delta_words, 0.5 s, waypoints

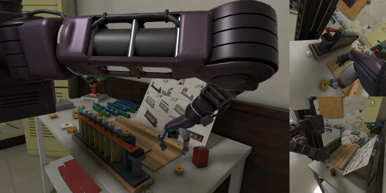R 95 277 483, -1 100 0, -91 -1 42, 48, tips 13 9 104, 20 70 105, 5 69 106, -8 34 55, -18 33 50. Base. Camera 1143, 1 23 97, 100 -2 0

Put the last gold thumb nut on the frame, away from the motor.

R right 24 down 36 away 4 cw 13t500500501i500500500m500500500r500500500l501500500 B500500500
